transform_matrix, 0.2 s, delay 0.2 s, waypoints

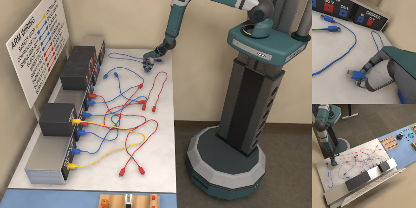R 307 -505 815, 23 2 -97, 12 -99 1, 4, tips 13 34 124, 16 61 126, 6 44 69. Base. Camera 1272 588 1814, -52 -54 -66, -73 68 1
matrix: 0.967 0.119 0.226 0.307 0.118 -0.993 0.019 -0.505 0.226 0.008 -0.974 0.815; gripper: 0.004; thumb: 0.013 0.034 0.124; index: 0.016 0.061 0.126; middle: 0.006 0.044 0.069
base: 0.000 0.000 0.000

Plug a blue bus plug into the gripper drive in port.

matrix: 0.822 -0.222 0.525 0.306 -0.183 -0.975 -0.125 -0.504 0.540 0.007 -0.842 0.811; gripper: 0.000; thumb: 0.015 0.039 0.123; index: 0.016 0.055 0.124; middle: 0.006 0.044 0.068
